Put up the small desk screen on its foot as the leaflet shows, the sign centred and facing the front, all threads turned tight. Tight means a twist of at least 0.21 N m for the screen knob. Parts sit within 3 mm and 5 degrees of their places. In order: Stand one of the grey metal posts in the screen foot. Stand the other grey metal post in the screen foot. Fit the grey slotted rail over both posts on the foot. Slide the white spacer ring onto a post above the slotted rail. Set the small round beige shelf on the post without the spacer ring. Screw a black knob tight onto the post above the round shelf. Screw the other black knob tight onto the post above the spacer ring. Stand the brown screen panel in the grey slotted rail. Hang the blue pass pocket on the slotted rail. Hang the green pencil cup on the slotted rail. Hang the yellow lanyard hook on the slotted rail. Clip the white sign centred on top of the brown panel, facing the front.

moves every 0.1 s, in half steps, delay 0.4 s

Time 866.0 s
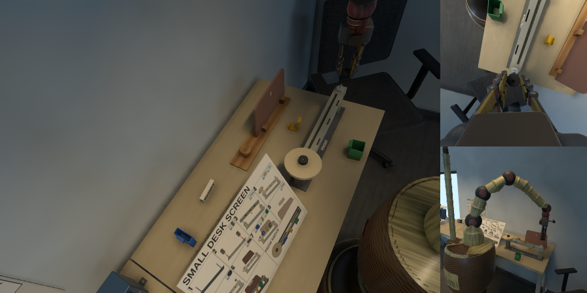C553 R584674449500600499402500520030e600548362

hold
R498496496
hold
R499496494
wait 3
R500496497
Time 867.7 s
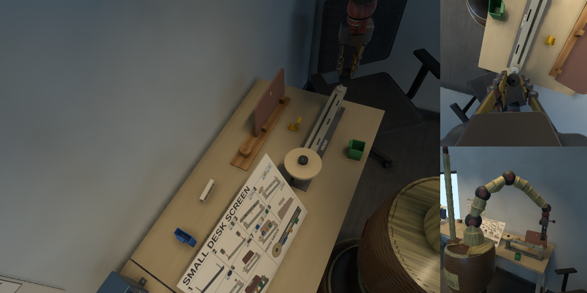C553 R584674449500600500402500519030e600548362

R501524496
R502508497
hold
hold
R500496497
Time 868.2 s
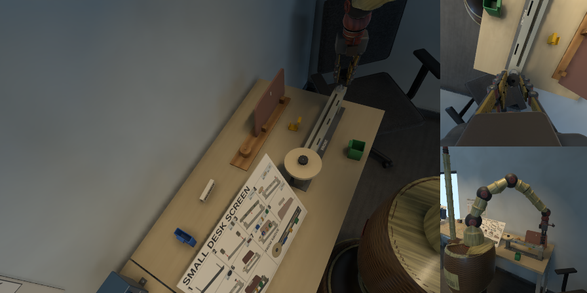C553 R583683450500600499402500519030e599552367

hold
R500500497
R500504497
R500506497
R501506498
R502508497
R501510496
R500508497
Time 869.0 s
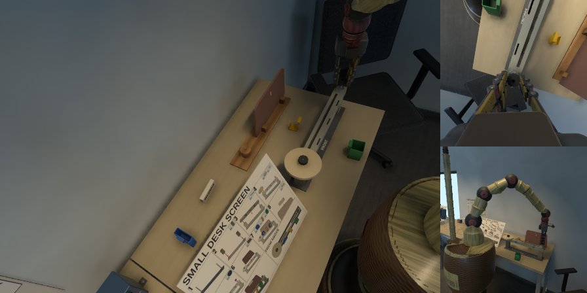C553 R583686450500600500402500519030e599553367

R500506497
R500504497
R500502497
hold
hold
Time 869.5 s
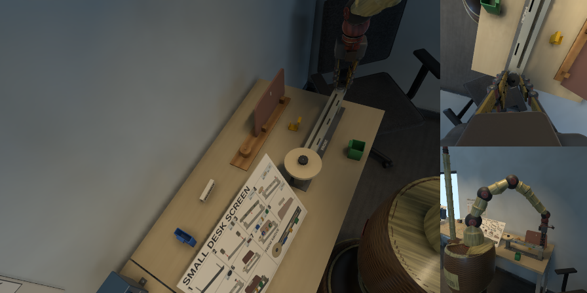C553 R583688450500600500402500519030e599554369

R500498497500522500500
R500498497500550500500
R500498497500580500500
R500498497501602498500
R501498496501614498500
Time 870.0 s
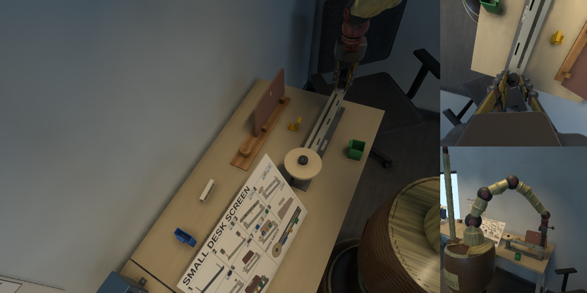C553 R583689450500600500402500519030e599555369

R501498496500616500500
R501498496500616500500
R499498494500616500500
R499498494500616500500
R499498494500616500500
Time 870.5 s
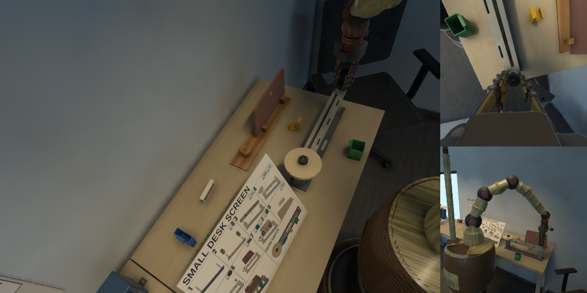C553 R583689450500600500437500577030e599555369

R499498494500616500500
R499498494500616500500
R499498494500616500500
R499498494501616498500
R498498493501618498500
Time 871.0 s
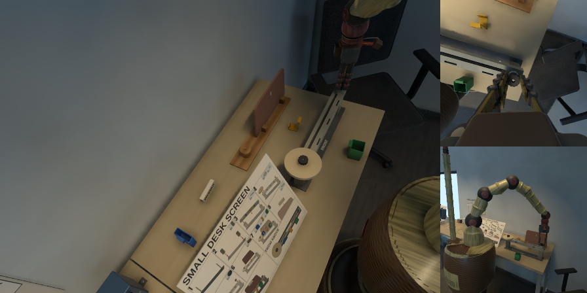C553 R583689450500600500532500595030e599555369

R498498493501618498500
R498498493501616498500
R498498493500616500500
R498498493500616500500
R498498493500616500500
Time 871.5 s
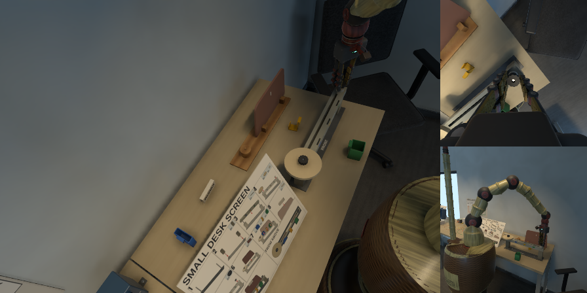C553 R584690450500600499594500533030e599555369

R497498495500616500500
R497498495500616500500
R497498495500616500500
R497498495500616500500
R497498495500616500500
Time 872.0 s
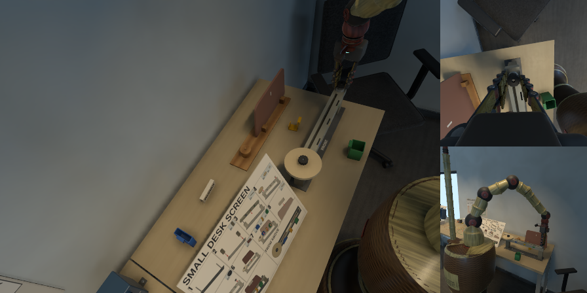C553 R584690450500600500571499430030e599555369

R498498496500616500500
R498498496502616501500
R498498496503612500500
R498498496501594498500
R498498496500570500500
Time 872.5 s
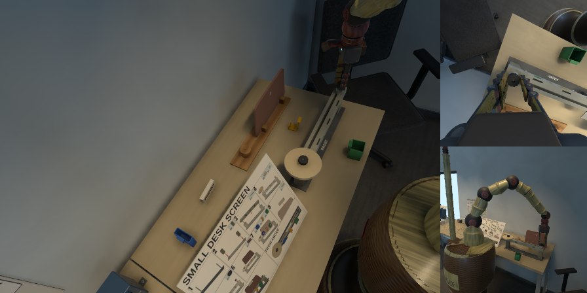C553 R584690450501600499479499402030e599555369

R498498496500540500500
hold
hold
hold
R500496497500500500500
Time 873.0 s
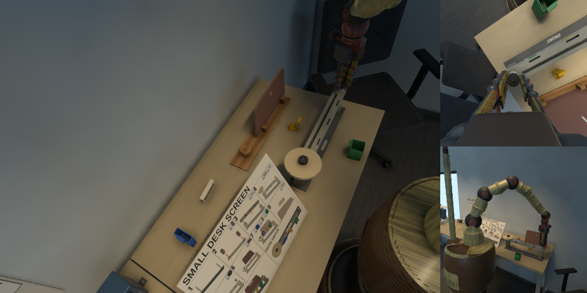C553 R583690450500600499412500452030e599555369

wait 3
R500496497500498500513
R500498497
R498498496500496500500
R498498496500494500500
R500498497500492500500
R501496498500488500500
R502496497502472501500
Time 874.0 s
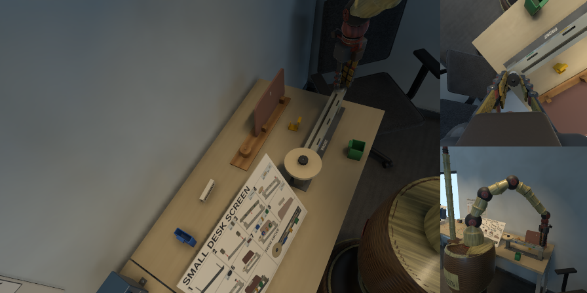C553 R583690450501600499409500459030e599555369

R502496497502450501500
R501496496500420500500
R500494497500396500500
R500496497499384502500
R501496498499382502500
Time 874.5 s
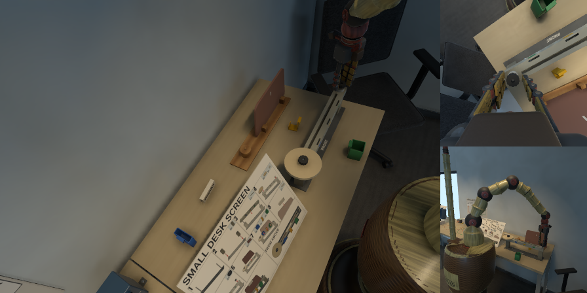C553 R583690450500600499416500446043e598555369

R501496498500384500500
R501496498500384500500
R501496496500382500500
R500496497499382502500
R500496497499382502500
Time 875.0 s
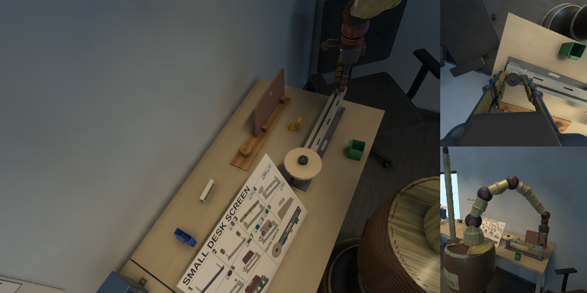C553 R583690450500600499492499400043e599555369

R501496498500382500500
R502496497500382500500
R501496496500382500500
R500496497500384500500
R501498498500384500500
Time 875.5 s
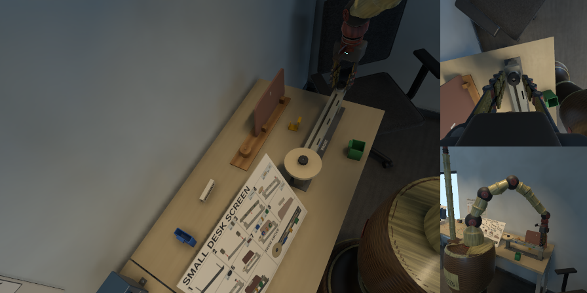C553 R583690450500600499581499442043e599555369

R501498498500382500500
R501496498499382502500
R500496497499382502500
R500496497500382500500
R501496496500382500500
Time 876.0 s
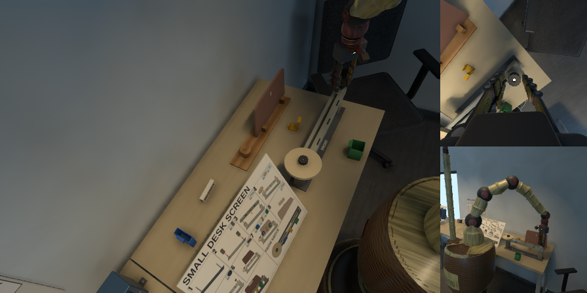C553 R583690450500600500592500539043e599555369

R501496496500384500500
R501496498500384500500
R501496498500382500500
R500496497500382500500
R501496496499382502500
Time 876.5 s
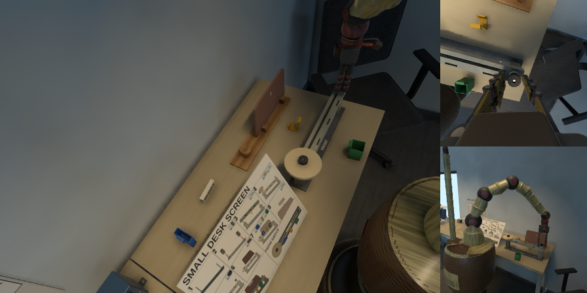C553 R583690450500600499514501599043e599555369

R500496497499382502500
R501496498500386500500
R500496497500406500500
R501496496500430500500
R500496497500460500500
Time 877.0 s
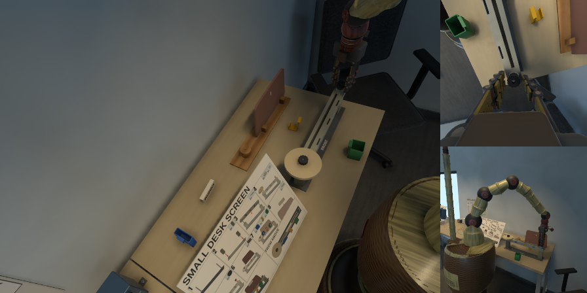C553 R583690450500600499423501563043e598555369

hold
hold
hold
R502496497502502501477
hold
